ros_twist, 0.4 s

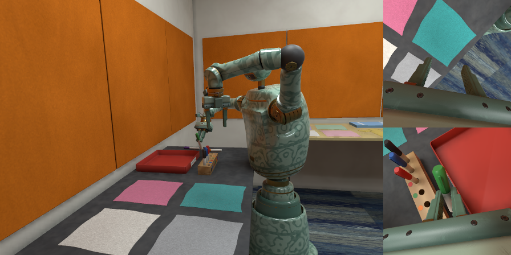R 410 -227 145, 43 47 -77, 74 -68 0, 16. L 431 274 320, -1 -2 -100, -100 0 1, 60. Base. Camera 707 1296 493, -16 -97 -17, -98 17 -5

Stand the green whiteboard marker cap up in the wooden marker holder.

right_twist: {linear: {x: -0.039, y: 0.071, z: -0.003}, angular: {x: 0.30, y: -0.22, z: 0.45}}
right_gripper: {position: 0.000}
left_twist: {linear: {x: 0.000, y: 0.000, z: 0.000}, angular: {x: 0.00, y: 0.00, z: 0.00}}
left_gripper: {position: 0.060}
cmd_vel: {linear: {x: 0.000, y: 0.000}, angular: {z: 0.000}}
